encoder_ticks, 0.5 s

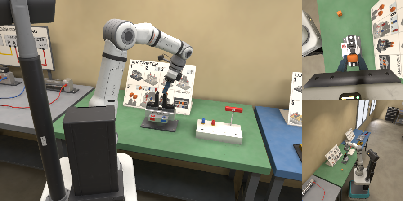R joints 56 11 102 17 78 -127, 355 -321 210, 14 31 -94, 91 -41 0, 30. Torso joints 455. Base. Camera -727 -76 678, 89 -14 -43, -15 -99 2
2683,2176,3205,2241,2936,605,30,455,0,0,2048

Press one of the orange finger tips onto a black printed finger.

2682,2182,3216,2242,2921,601,0,455,0,0,2048
